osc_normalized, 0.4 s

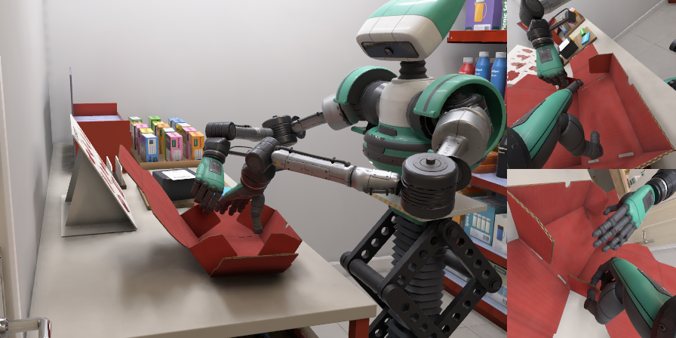R 538 -110 952, 40 -11 -91, 6 99 -10, 0, tips 17 37 106, 20 51 107, 6 45 63, -10 42 56, -22 42 51. L 466 69 957, 0 1 -100, -9 100 1, 96, tips 16 -16 107, 27 -143 97, 8 -151 105, -18 -144 98, -38 -124 85. Base. Camera 839 1270 1379, -29 -93 -22, -95 30 1

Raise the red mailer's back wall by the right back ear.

[-0.109, 0.001, -0.087, -0.001, -0.074, 0.000, 1.00, 0.000, 0.000, 0.000, 0.001, 0.006, 0.006, 0.000, 0.000, 0.000, 0.003, 0.009, -0.003, 0.000, 0.000, 0.000, -0.194, 0.389, 0.168, -0.359, -0.007, -0.153, -1.00, 0.000, 0.000, 0.000, 0.000, 0.000, 0.000, -0.012, -0.014, -0.022, 0.000, 0.000, 0.000, 0.000, 0.000, 0.000, 0.000, 0.000, 0.000]
